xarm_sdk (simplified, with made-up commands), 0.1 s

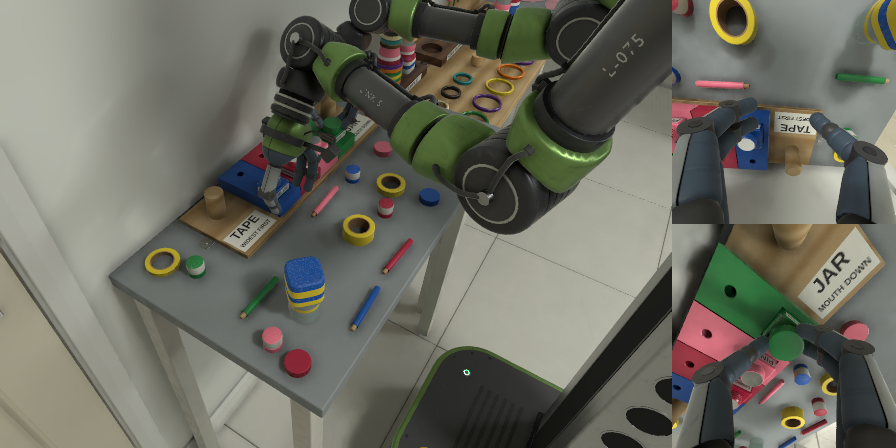R 596 -98 74, 0 0 -100, -71 -70 0, 29, tips 0 -23 145, 12 21 146, -12 25 147. L 512 162 113, 0 0 -100, -1 100 0, 56, tips 0 37 146, 12 -36 147, -12 -36 146. Base. Camera 135 650 689, 35 -59 -72, -84 -53 3
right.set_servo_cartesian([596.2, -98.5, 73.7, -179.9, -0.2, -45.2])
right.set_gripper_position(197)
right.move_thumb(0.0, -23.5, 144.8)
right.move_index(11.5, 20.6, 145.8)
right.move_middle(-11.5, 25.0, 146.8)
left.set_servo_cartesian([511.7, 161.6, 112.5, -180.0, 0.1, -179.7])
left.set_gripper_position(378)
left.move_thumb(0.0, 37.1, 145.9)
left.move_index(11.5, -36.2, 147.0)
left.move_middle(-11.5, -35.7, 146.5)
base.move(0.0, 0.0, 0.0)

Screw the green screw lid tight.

right.set_servo_cartesian([594.8, -96.9, 72.7, -179.7, -0.1, -45.7])
right.set_gripper_position(102)
right.move_thumb(0.0, -20.4, 143.8)
right.move_index(11.5, 19.1, 145.3)
right.move_middle(-11.5, 22.0, 145.8)
left.set_servo_cartesian([490.3, 130.2, 102.5, -171.6, 7.7, -170.1])
left.set_gripper_position(324)
left.move_thumb(0.0, 30.9, 144.3)
left.move_index(11.5, -31.1, 146.0)
left.move_middle(-11.5, -31.2, 146.0)
base.move(-0.1, 0.0, 0.0)
